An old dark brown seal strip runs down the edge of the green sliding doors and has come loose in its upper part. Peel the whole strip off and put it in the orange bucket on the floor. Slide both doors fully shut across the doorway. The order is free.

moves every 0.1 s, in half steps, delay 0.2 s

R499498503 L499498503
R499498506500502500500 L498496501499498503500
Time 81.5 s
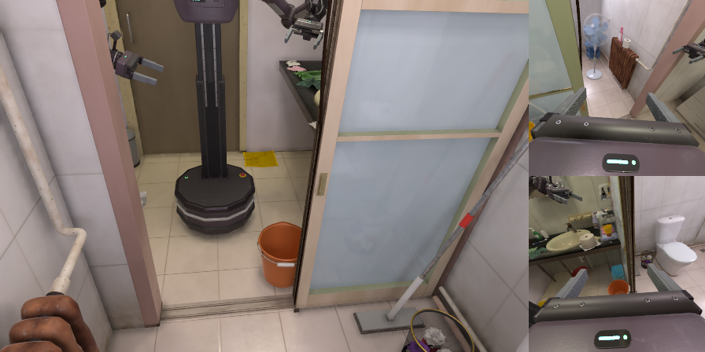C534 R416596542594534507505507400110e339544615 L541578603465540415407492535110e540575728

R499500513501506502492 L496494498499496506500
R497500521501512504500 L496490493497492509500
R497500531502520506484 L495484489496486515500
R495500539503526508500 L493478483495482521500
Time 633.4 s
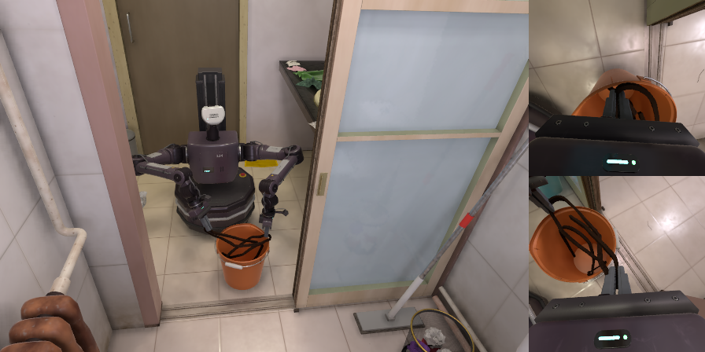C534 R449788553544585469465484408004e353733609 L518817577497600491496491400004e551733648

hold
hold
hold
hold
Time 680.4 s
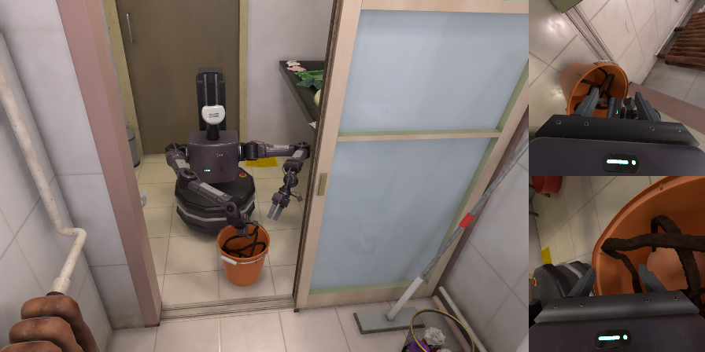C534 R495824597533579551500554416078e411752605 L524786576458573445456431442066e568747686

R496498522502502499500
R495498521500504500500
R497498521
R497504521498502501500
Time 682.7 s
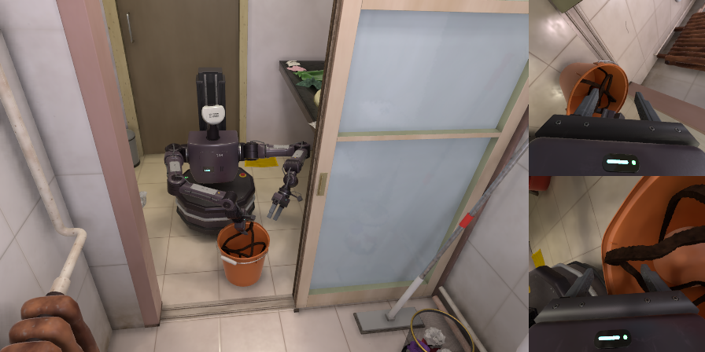C534 R491827605532583545493549413086e400755602 L524786576458573445456431442066e568747686

R487486485
R488486482
R489488483
R492492491
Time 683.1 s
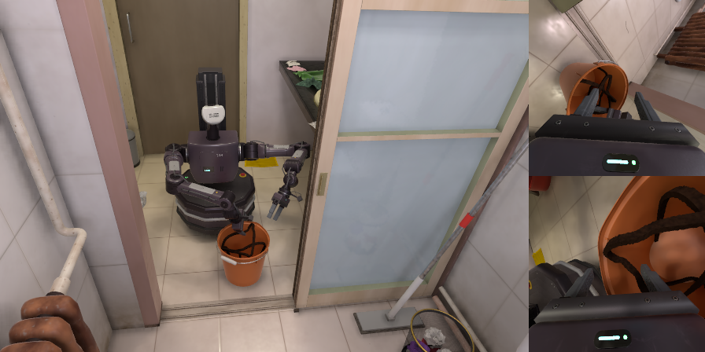C534 R489824601532583545493549413086e399753601 L524786576458573445456431442066e568747686

hold
hold
hold
hold
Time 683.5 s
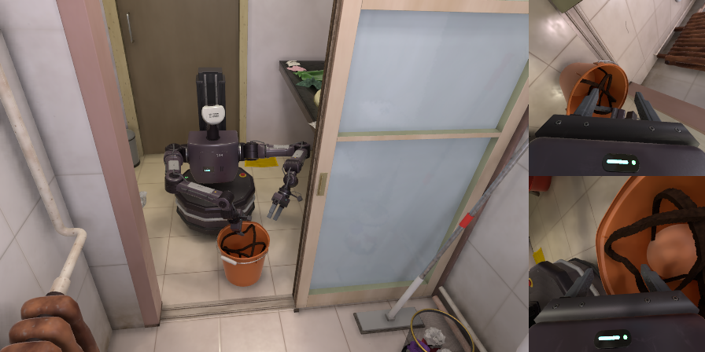C534 R487823600532583545493549413086e398752601 L524786576458573445456431442066e568747686

R499488498
R499478498e501480502
R499474498e498474501 Le498494497
R496474498e498478501
R496474498e502484503
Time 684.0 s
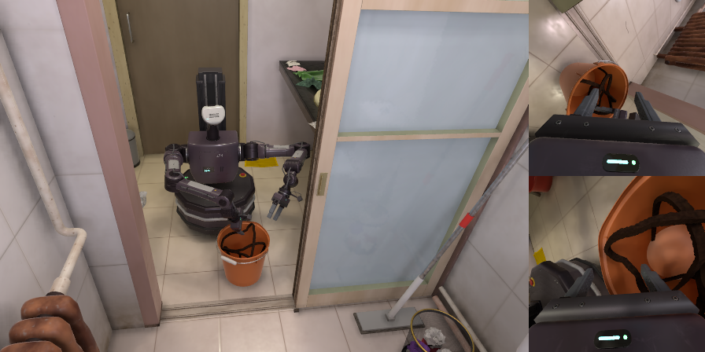C534 R487819599532583545493549413086e398749601 L524786576458573446456432442066e568746686

R497476499e502484503
R499476498e505486504
R498474497
R499476498
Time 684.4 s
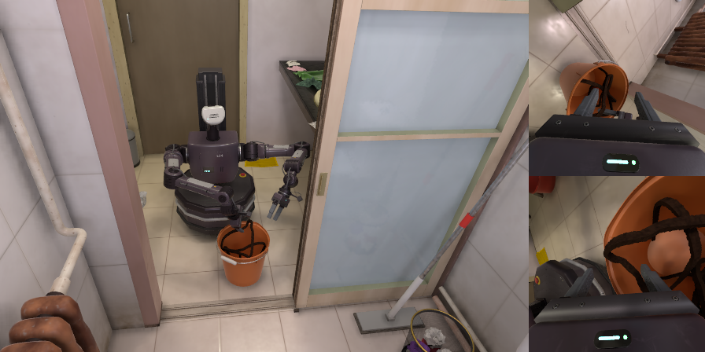C534 R487814599532584545493549413086e397745602 L524786576458573445456431442066e568746686

R497478499
R497486499e502486503
hold
hold
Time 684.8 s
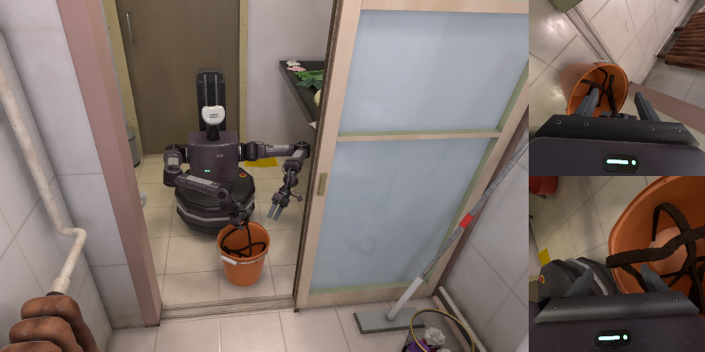C534 R486810598532583545493549413086e397742602 L524786576458573445456431442066e568746686

hold
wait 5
R495508503494494502500 L496500501501506497500
R490518507489488502500 L492502498501512497500
R487522509487486502500 L492504498502514499500
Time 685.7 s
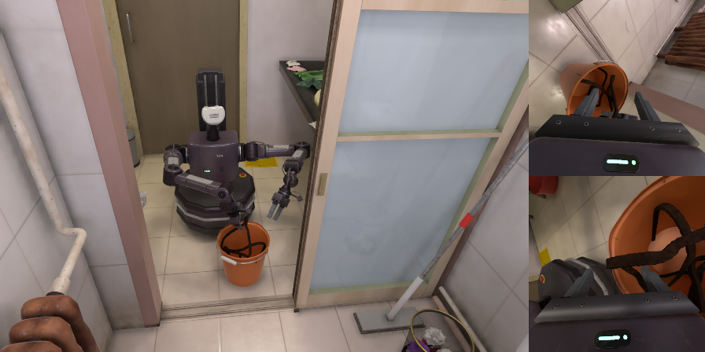C534 R486810598532584545493549413086e397742602 L524786576458573446455432443066e568746686

R488522508487486502500 L492504498502514499500
R488522508487484502500 L492504498501514497500
R488524508487486502500 L492504498499514498500
R488522508487486502500 L492504498500514500500
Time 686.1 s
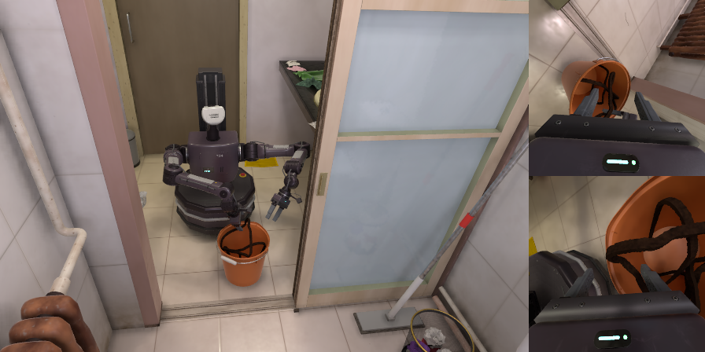C534 R484815600525588539502540408086e398741603 L522787575454574451448433447066e567744683

R487522506487486502500 L492504498502514499500
R487522506487486502500 L490502500502514499500
R487522506487486502500 L490502500501512497500e494482485
R486520507486484500500 L492504498501512497500e495482486
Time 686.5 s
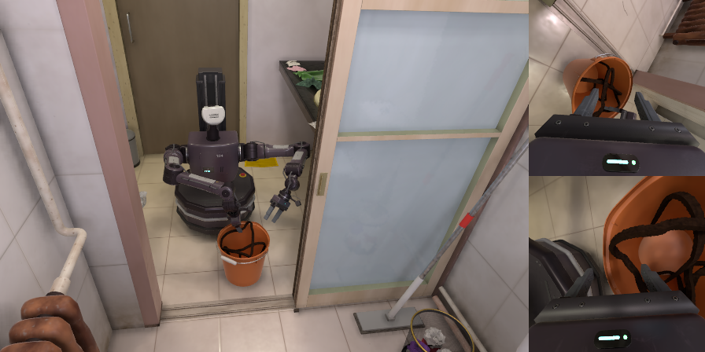C534 R482821601520592533512531406086e398740603 L520788575449575457442433453066e567743679

R484520508486482500500 L492502498500514500500
R481522508487482499500 L493504500502514499500
R484522508487482499500 L492504498501514497500
R484520508484480498500 L492504498501514497500
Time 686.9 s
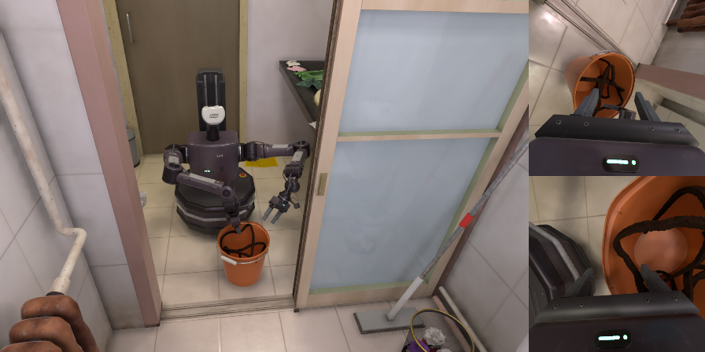C534 R479826603516595525524521405086e396739603 L518789574446575463437434459066e565740676

R483520507484480498500 L492504498502514499500
R483520507487482499500 L493504500502514499500
R485518506487484499500 L494504499502512499500
R489510502 L494500499
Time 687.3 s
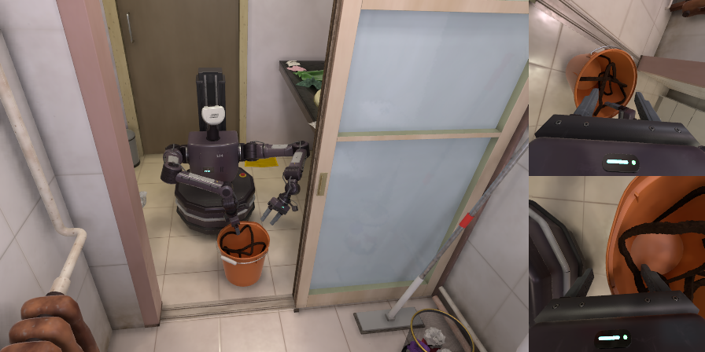C534 R475831604514598517538511408086e395739602 L517791574443576469432435465066e564737671

R497502502497496499500 L497496499499502498500
hold
L498498501
R500500500
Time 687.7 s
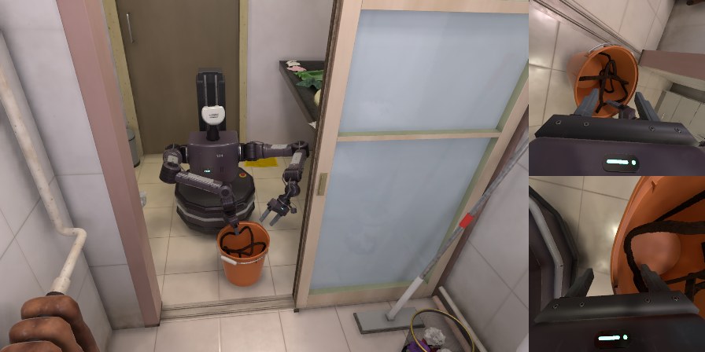C534 R473833605513598513544506411086e394738602 L516791574443577472430436468066e563737670

R497506499493500497500
R494512502488498493500
R495516503487496492500
R495516503487496495500
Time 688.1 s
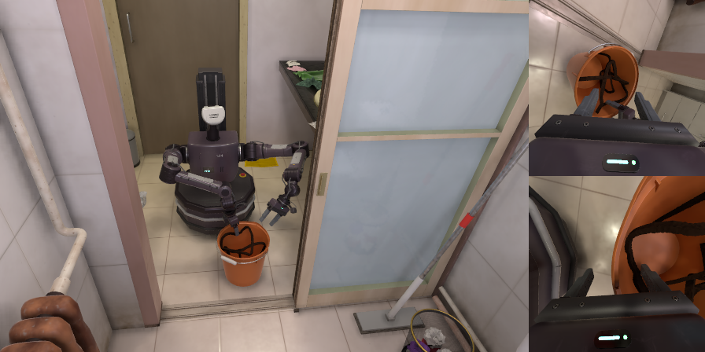C534 R473834605515598509545501411086e393739602 L516791574443577472430436468066e563737670

R494516502487496495500
R494514502487496492500
R493510507491496494500
R491506511
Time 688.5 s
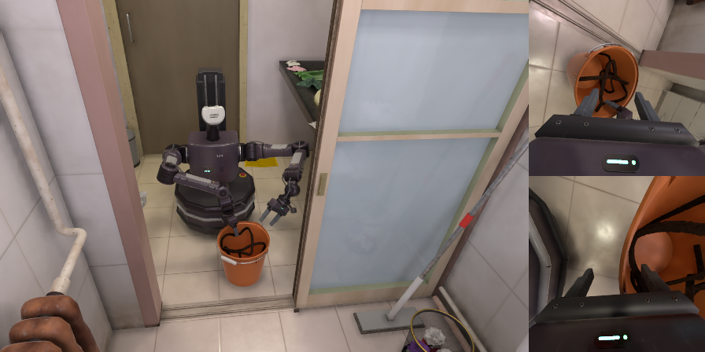C534 R472838606520598500548490413087e390740602 L516791574443577472430436468066e563737670

R492504513497498499500
R492502513
R494500506499498498500
hold
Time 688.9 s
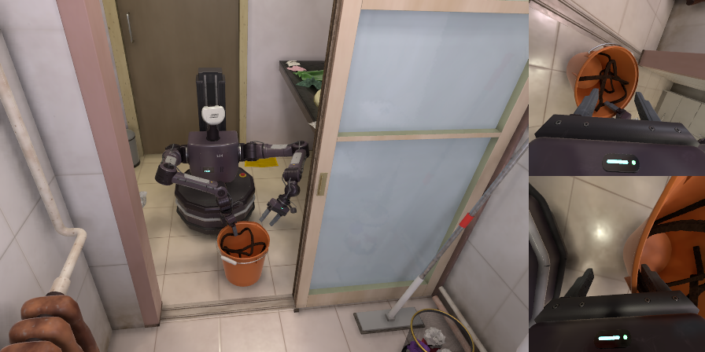C534 R470839608521598498549487414087e389740601 L516791574443577472430436468066e563737670

hold
hold
L499502506499500498500
L500508510500498493497
L500516517500494486500
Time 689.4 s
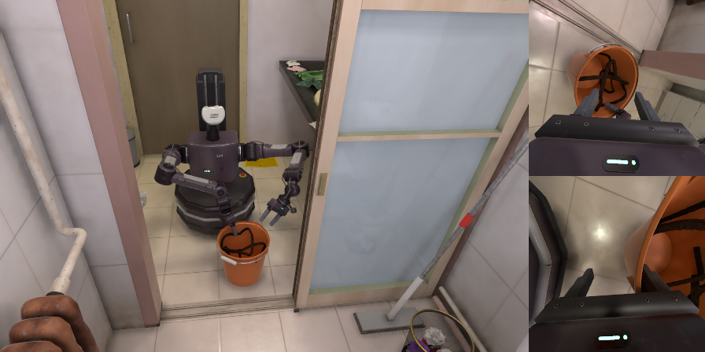C534 R470839608522598498550487414087e388740601 L516791574443577472430436468066e564737671

L497524524499490481500
L496530529499488477495
L496534534498488472493
L497534536500488471500
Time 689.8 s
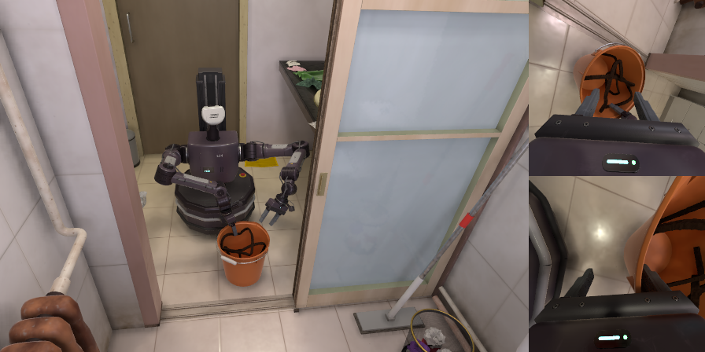C534 R470839608522598498550487414087e388740601 L516796578453583469425444464059e565738674

L497534536498488472497
L499536537498488472500
L499534537500488471496
L496534537500488471500
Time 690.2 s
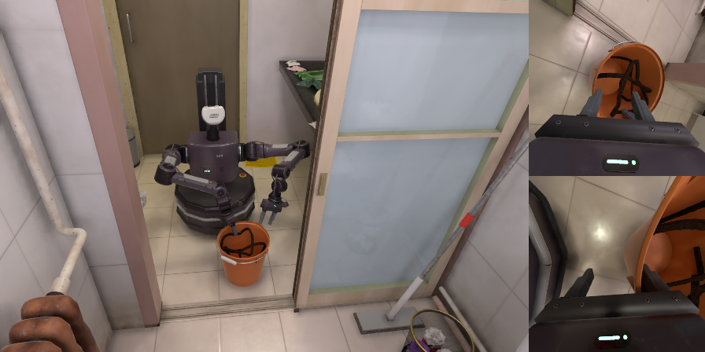C534 R470839608522598498550487414087e388740601 L515804585475590464419460458053e566740677

L497534536498488472500
L498528533498488475500
L497522528500490478497e487476470
L499516520499494484500
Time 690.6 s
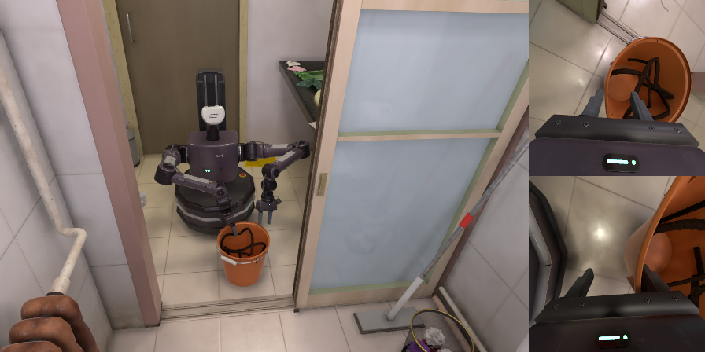C534 R470839608522598498550487414087e388740601 L515812593498592462416477450049e565738674

L501510512500496490500
L500504507
hold
L498498501
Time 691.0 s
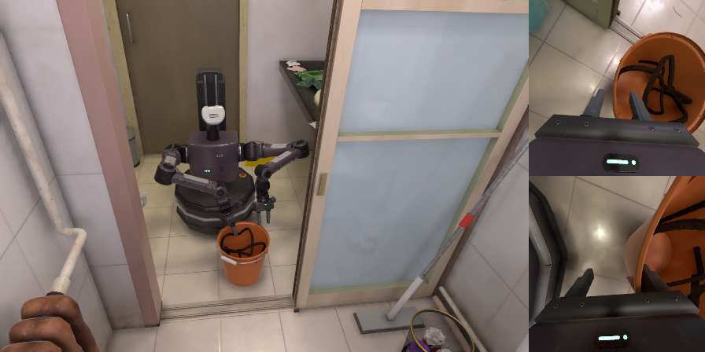C534 R470839608522598498550487414087e388740601 L515815597509592462417486446046e563735670

hold
L500502500
L503518493
L505536487
L506544484499500498500
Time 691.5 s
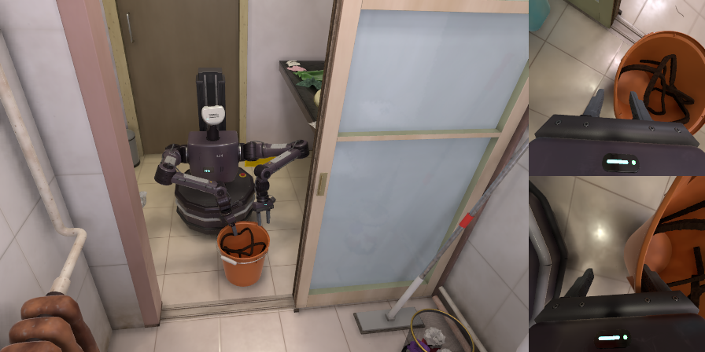C534 R470839608522598498550487414087e388740601 L515816597509592462417486446046e563736669

L506540484499500498488
L505532487e501520487
L502522489e502520492
L502520492e502520492
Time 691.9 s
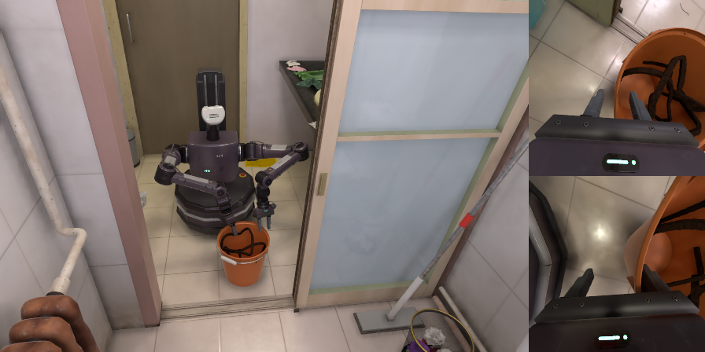C534 R470839608522598498550487414087e388740601 L517825593510592462417487446046e562739666

L502516492e502518492
L501510497e499506496
Le499500498
hold
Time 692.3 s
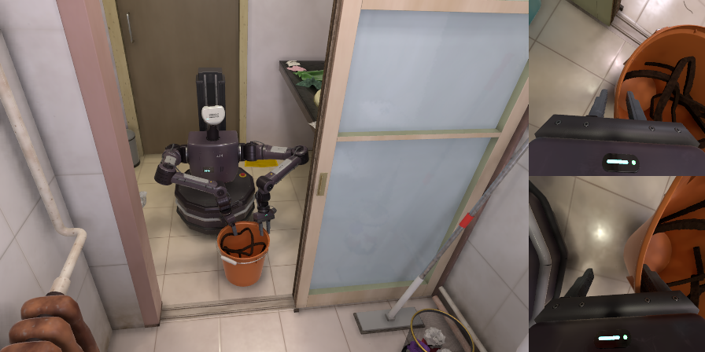C534 R470839608522598498550487414087e388740601 L517830591510592462417487446034e563742664

L500496500500500500466
hold
hold
hold
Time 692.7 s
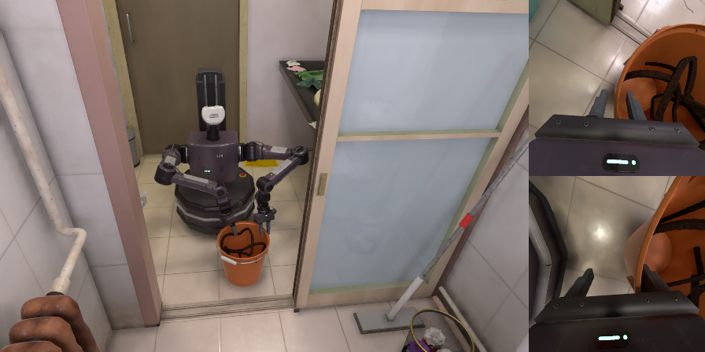C534 R470839608522598498550487414087e388740601 L517830591510592462417487446034e563742664

hold
hold
hold
hold
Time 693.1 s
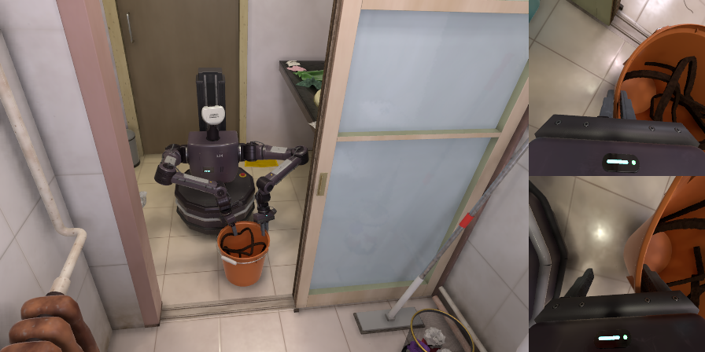C534 R470839608522598498550487414087e388740601 L517830591509592462417486446011e563742664

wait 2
R500478500
R500460500
R500468500
hold
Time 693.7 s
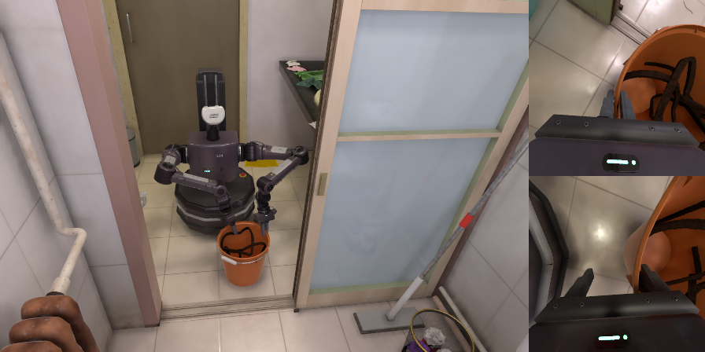C534 R470835608522598498550487414087e388738602 L517830591509592462417486446011e563742665

hold
hold
R499510498
R499518498
R500522500
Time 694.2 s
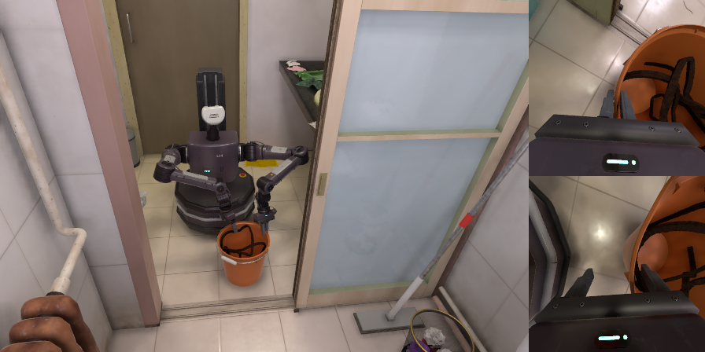C534 R470834608522598498550487414087e388737602 L517830591509592462417486446011e563742665

R502520499500500500505
R506512491
R507502486500500500511
R508500483
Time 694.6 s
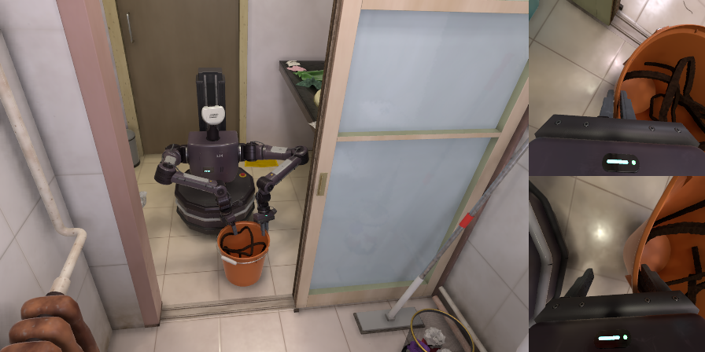C534 R471839608522598498550487414087e389740601 L517830591509592462417486446011e563742665

R508500483500500500508
R509500484
R509498484
R505498489
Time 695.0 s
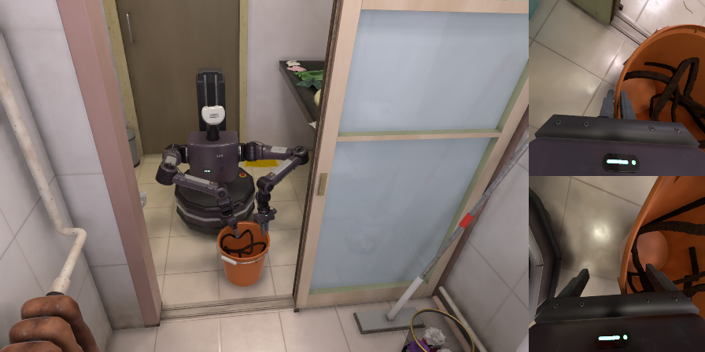C534 R473839604522598498550487414104e390740601 L517830591509592462417486446011e563742665

hold
hold
R497484499498500497500
R493468500498500494500
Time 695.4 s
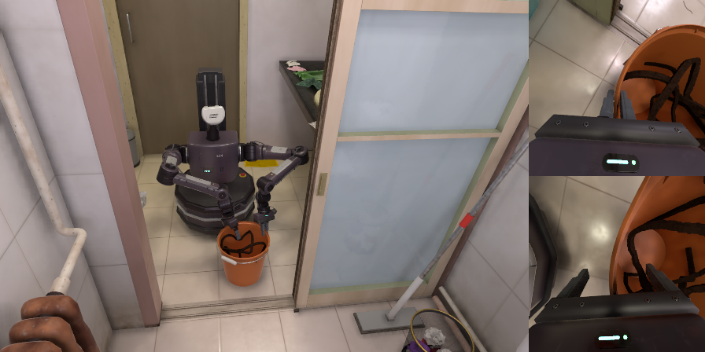C534 R474839602522598498550487414104e391740601 L517830591509592462417486446011e563742665

R493462500500500493500
R494464502500500493500
R494464502499500491500
R493466500499500491500
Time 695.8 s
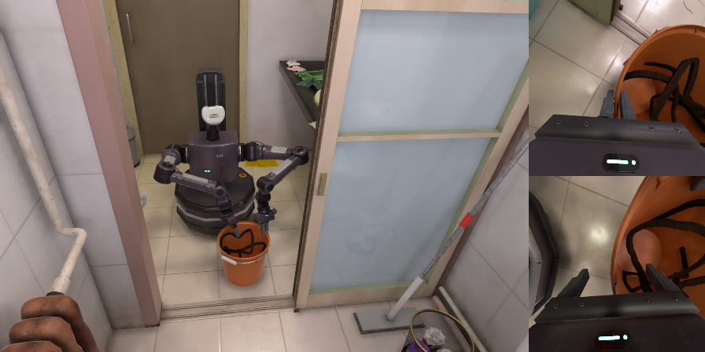C534 R473833602526597497550484415104e385737602 L517830591509592462417486446011e563742665

R493468500497498492500
R493470500497498492500
R494472499497500492500
R493472497499500491500
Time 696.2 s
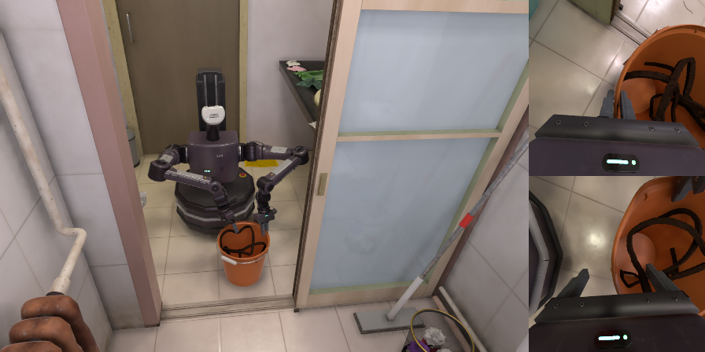C534 R471826602532595496550480415104e378735602 L517830591509592462417486446011e563742665

R493472497499498491500
R493474497498498494500
R496484498
R498496501499500498500
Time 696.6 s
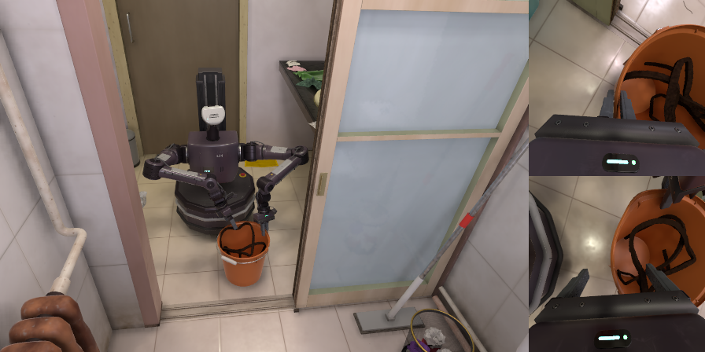C534 R470820602538592495549476416104e372733603 L517830591509592462417486446011e563742665

hold
hold
hold
hold
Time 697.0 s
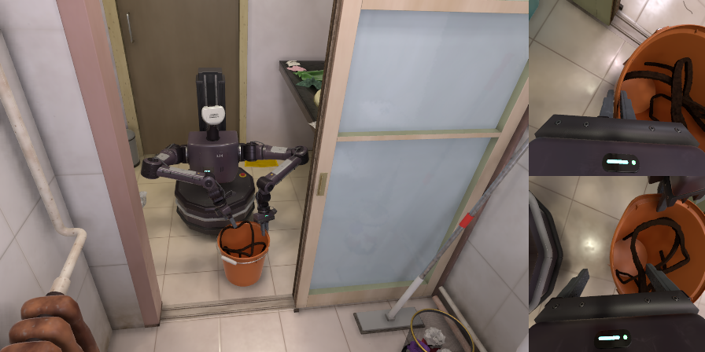C534 R470819602539592495549475416104e372733603 L517830591509592462417486446011e563742665

hold
R498512501501500504497
R497526502500498507500
R497532502500498510500
R497530502498498511500
R498530504498498511494e532500498
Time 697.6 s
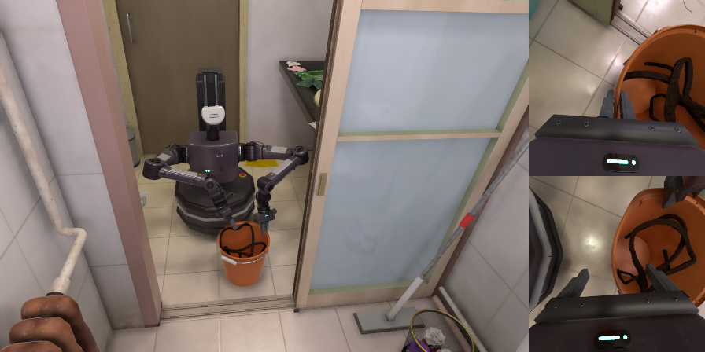C534 R469824602534594495551477417101e375734603 L517830591509592462417486446011e563742665

R496530505500498510491
R498530504500498510500
R498530504498498508495
R501524502499500506500
